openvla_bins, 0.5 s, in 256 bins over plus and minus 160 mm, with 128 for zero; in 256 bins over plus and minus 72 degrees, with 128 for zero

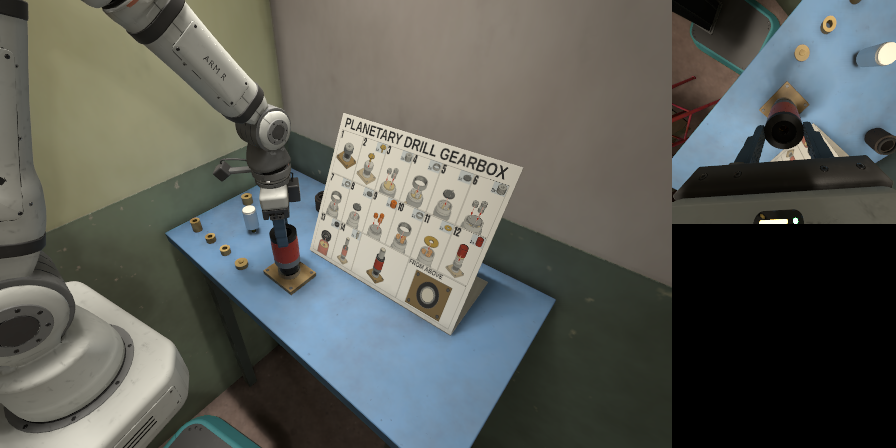R -108 14 723, 4 78 63, -12 -62 77, 54. Base. Camera 593, -3 -78 -63

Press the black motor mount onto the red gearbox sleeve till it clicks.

128 129 129 128 128 128 152 128 128 128
